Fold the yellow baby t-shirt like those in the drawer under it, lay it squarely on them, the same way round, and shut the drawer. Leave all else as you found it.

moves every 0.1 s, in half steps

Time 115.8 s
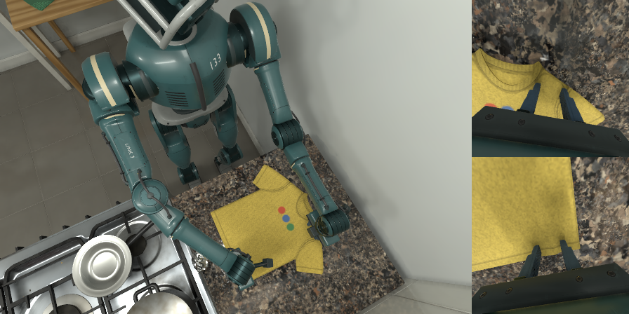C569 R502747246500600500542500409038e445671289 L570746277500600500542500409039e541694346

hold
R500508500 L500510500
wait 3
L500508500
hold
hold
R500506500 L500510500
hold
hold
R501508498
L500508500
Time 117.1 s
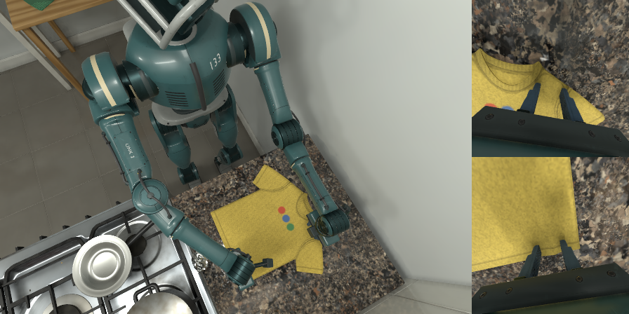C569 R502747246500600500542500409038e445671289 L570746277500600500542500409039e541694346

hold
hold
L500510500
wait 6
R500506500
L501508498
R500508500
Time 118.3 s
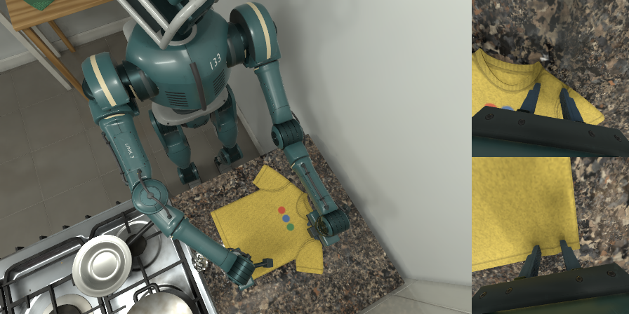C569 R502747246500600500542500409038e445671289 L570746277500600500542500409039e541694346

hold
L500510500
hold
L500508500
hold
hold
L500510500
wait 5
L500508500
hold
hold
L500510500
hold
hold
hold
hold
L500508500
hold
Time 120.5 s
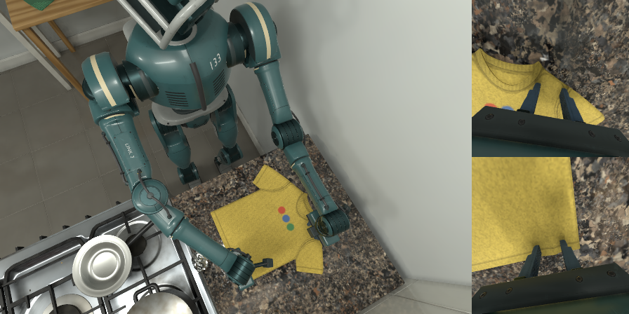C569 R502747246500600500542500409038e445671289 L570746277500600500542500409039e541694346

R500508500500500500497 L500510500500500500496
hold
hold
L501508498
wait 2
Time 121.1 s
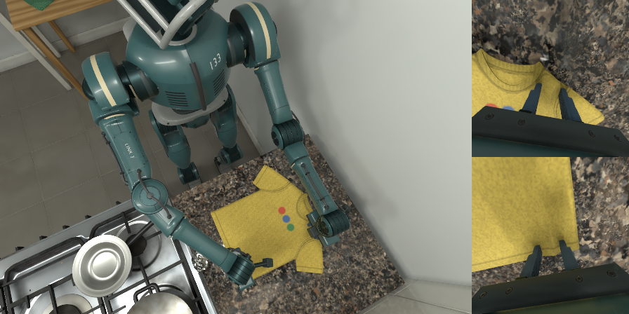C569 R502747246500600500542500409035e445671289 L570746277500600500542500409035e541694346

L500510500
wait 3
L501508498
hold
hold
L500510500
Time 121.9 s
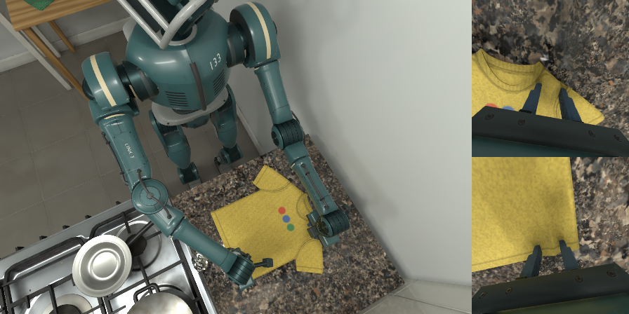C569 R502747246500600500542500409035e445671289 L570746276500600500542500409035e541694346

hold
hold
hold
L500508500
hold
hold
L500510500
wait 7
L500508500
hold
hold
L500510500
R501506498
hold
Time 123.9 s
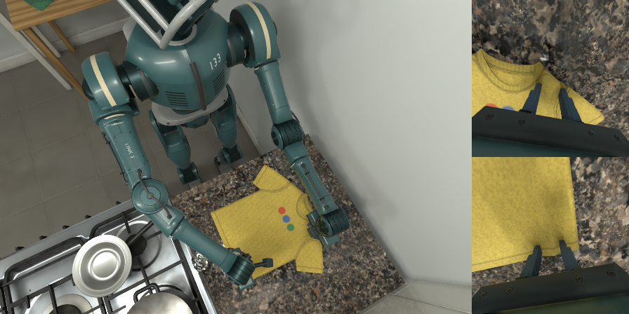C569 R502747246500600500542500409035e445671289 L570746277500600500542500409035e541694346

R500508500
R500508500
hold
L500508500
hold
hold
L500510500
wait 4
L500508500
hold
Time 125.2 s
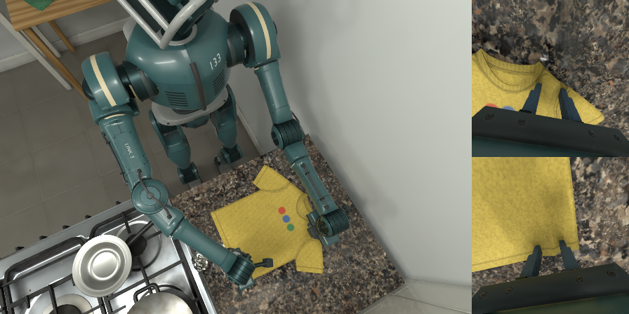C569 R502747246500600500542500409035e445671289 L569746277500600500542500409035e541694346

hold
L500510500
hold
R500508500500500500496 L500510500502500501497
hold
L501508498
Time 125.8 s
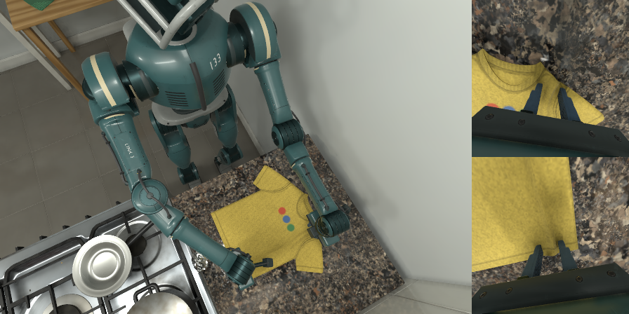C569 R502747246500600500542500409031e445671289 L569746277500600500542500409032e541694345

L501508498500500500497
L501508498500500500490
L500510500
R501508498500500500497 L500510500500500500506
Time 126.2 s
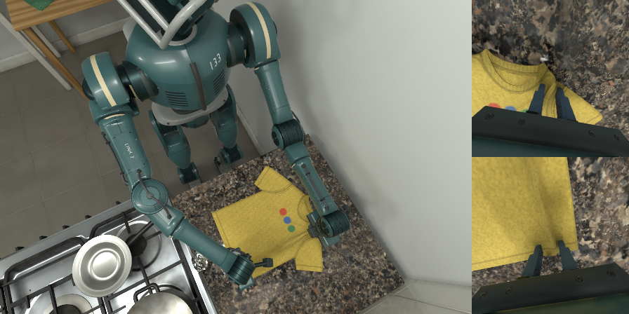C569 R502747246500600500542500409031e445670289 L570746276500600500542500409023e541693345

hold
R500508500500500500497
hold
R500508500500500500497 L499510502500500500497
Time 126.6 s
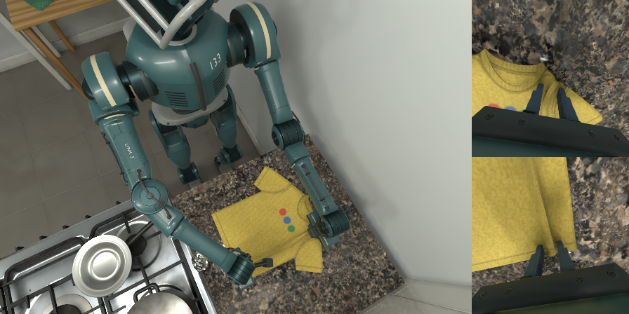C569 R502747246500600500542500409022e445670289 L570746276500600500542500409028e541694345

hold
hold
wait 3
R499508497500500500505 L500508500
hold
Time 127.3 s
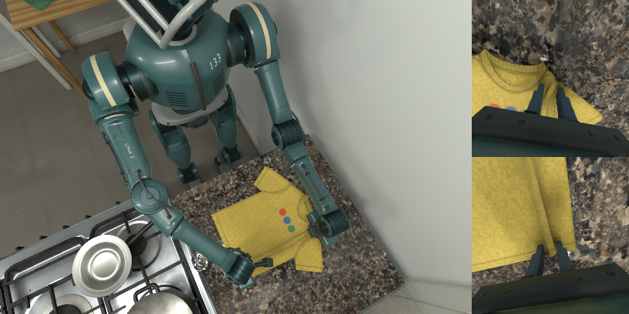C569 R502747246500600499542499409027e445670289 L570746276500600500542500409025e541694346

R500508500502500501497 L500510500
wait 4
L500508500
hold
hold
L500510500
R500506500
hold
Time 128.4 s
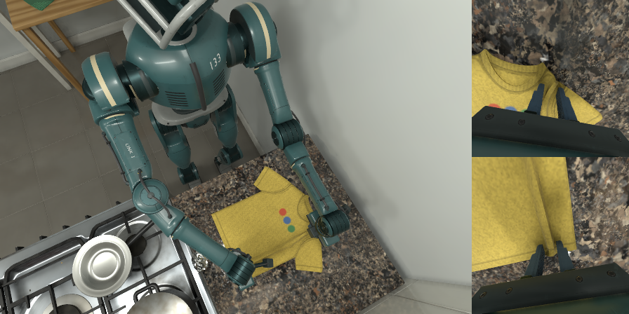C569 R502747246500600500542500409024e445671289 L570746276500600500542500409025e541694345

R500508500
hold
L500508500
R500508500500500500500
hold
L500510500
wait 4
L500508500
hold
hold
L500510500
hold
R500506500
hold
R500508500
L500508500
hold
hold
L500510500
hold
L500510500500500500497
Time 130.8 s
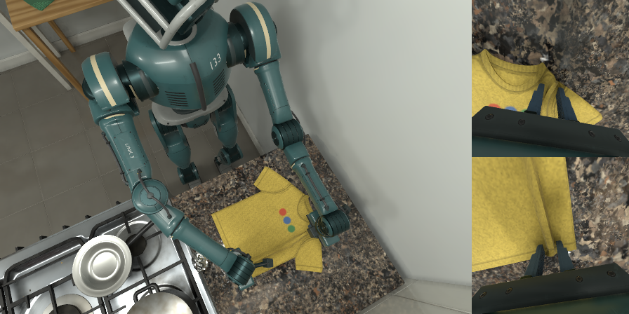C569 R502747246500600500542500409024e445671289 L570746276500600500542500409025e541694345

L500508500500500500490
hold
L500510500500500500509
hold
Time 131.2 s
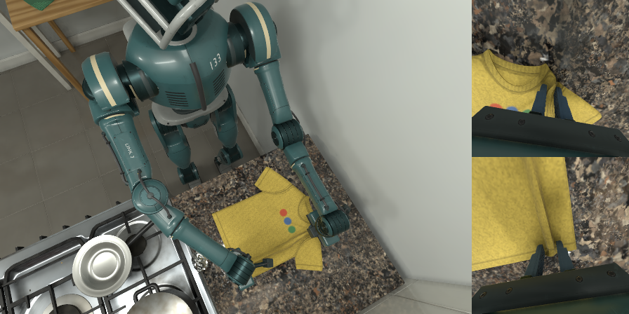C569 R502747246500600500542500409024e445671289 L570746276500600500542500409019e541694346

hold
hold
hold
R500508500500500500496 L499508502502500501497
hold
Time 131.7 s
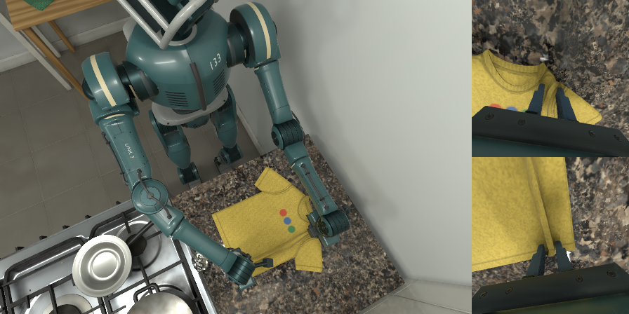C569 R503747246500600500542500409020e445671289 L569746276500600500542500409021e541694345

L500510500
hold
R498508499500500500497 L500510500500500500496
hold
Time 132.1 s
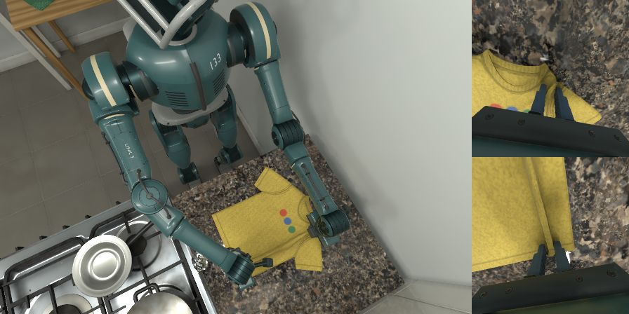C569 R502747246500600500542499409018e445670289 L569746276500600500542500409017e541694345

hold
hold
hold
hold
hold
hold
L502508501
hold
L500510500
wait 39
R499508497502500501496 L500508500500500500497
hold
R500508500 L502510501500500500497
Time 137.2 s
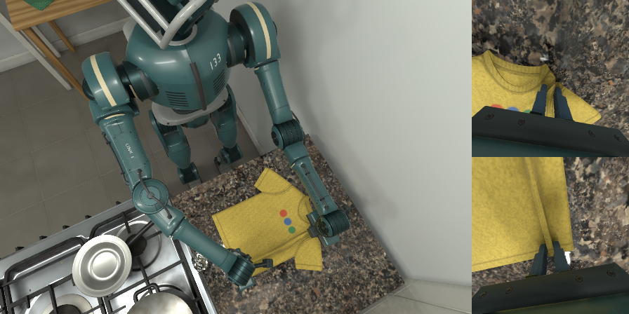C569 R502747246500600500542500409014e445671289 L569746276500600500542500409012e541694346

hold
R500508500500500500496 L500510500500500500497
hold
hold
hold
